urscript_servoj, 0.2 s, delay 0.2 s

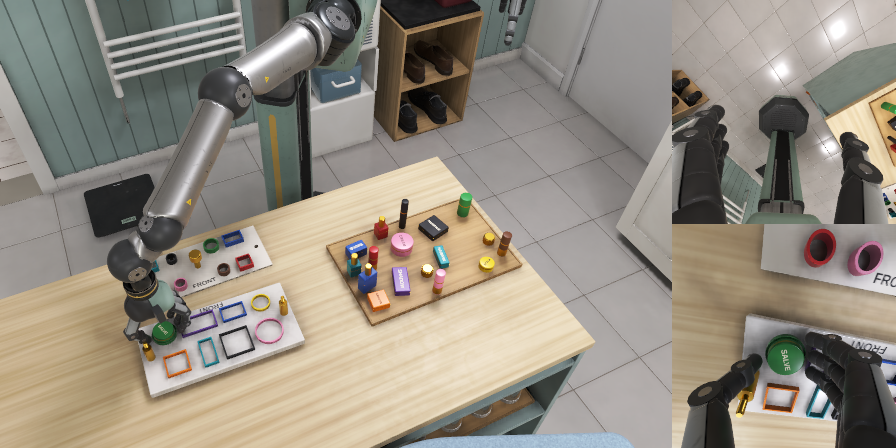R joints 55 114 -130 44 -33 58 -7, -120 -863 46, 1 3 -100, 61 79 3, 52, tips 0 -35 145, 23 32 146, 0 35 146, -23 32 147. L joints 143 10 -119 97 -67 50 -97, 484 29 315, 0 0 -100, 0 -100 0, 126, tips 0 76 145, 23 -74 147, 0 -74 147, -23 -74 147. Torso joints 724. Base. Camera 378 -1433 1122, -15 65 -75, 97 23 0
servoj([0.9618, 1.9896, -2.2633, 0.7639, -0.5833, 1.0075, -0.1202]) # right
rq_move(149) # right
set_thumb([0.000, -0.035, 0.145]) # right
set_index([0.023, 0.032, 0.146]) # right
set_middle([0.000, 0.035, 0.146]) # right
set_ring([-0.023, 0.032, 0.147]) # right
servoj([2.4962, 0.1764, -2.0687, 1.6873, -1.1666, 0.8673, -1.6845]) # left
rq_move(0) # left
set_thumb([0.000, 0.076, 0.145]) # left
set_index([0.023, -0.074, 0.147]) # left
set_middle([0.000, -0.074, 0.147]) # left
set_ring([-0.023, -0.074, 0.147]) # left
set_torso([0.724])
set_base([0.000, 0.000, 0.0000])

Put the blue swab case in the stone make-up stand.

servoj([0.8078, 2.0953, -2.0314, 0.9591, -0.6703, 0.9166, -0.1286]) # right
rq_move(151) # right
set_index([0.023, 0.033, 0.146]) # right
set_middle([0.000, 0.034, 0.147]) # right
set_ring([-0.023, 0.034, 0.147]) # right
servoj([2.4962, 0.1783, -2.0692, 1.6884, -1.1663, 0.8668, -1.6852]) # left
set_base([0.000, 0.000, 0.0003])
